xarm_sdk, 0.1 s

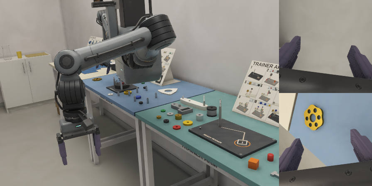R 59 -914 111, 14 -55 -82, -72 52 -47, 94. L 349 600 172, 0 0 -100, 99 13 0, 94. Base. Camera 359 1403 601, -24 -92 -30, -96 27 -7
right.set_servo_cartesian([58.7, -913.7, 110.9, -150.4, -18.6, -136.2])
right.set_gripper_position(850)
left.set_servo_cartesian([349.3, 599.6, 172.4, -180.0, -0.1, 97.7])
left.set_gripper_position(850)
base.move(0.0, 0.0, 0.0)

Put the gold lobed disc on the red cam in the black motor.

right.set_servo_cartesian([75.5, -959.3, 97.1, -154.5, -33.1, -117.2])
left.set_servo_cartesian([349.4, 599.6, 172.4, -180.0, -0.1, 97.7])
base.move(0.1, 0.0, 0.0)
